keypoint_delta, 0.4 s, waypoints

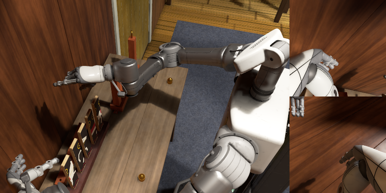R -284 853 739, -78 62 9, -61 -70 -37, 74, tips 9 -10 133, 17 112 134, 7 47 81, -11 44 72. L -326 818 418, 25 40 88, 95 -29 -13, 104, tips 9 10 133, 25 -112 135, 7 -113 135, -11 -113 131. Base. Camera 1305, 0 78 63, 100 0 0

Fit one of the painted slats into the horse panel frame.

R469536433637544464567607515t500500500m500500500r500500500 L500500500t500500500i500500500m500500500 B500500500
